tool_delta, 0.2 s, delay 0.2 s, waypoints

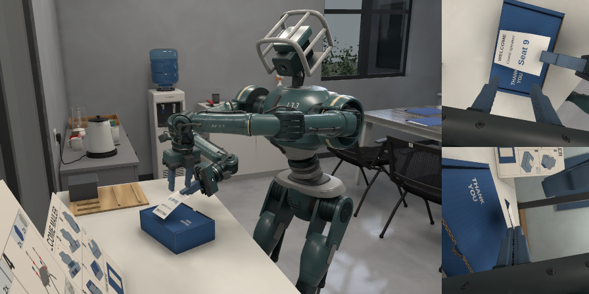R -133 497 1251, -75 29 -59, -23 -96 -17, 0. L -138 439 1177, -13 98 12, 78 2 62, 50. Base. Camera 635, 0 26 97, 100 2 0

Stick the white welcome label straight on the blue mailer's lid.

R499457502500500500501 L500501501 B500500500
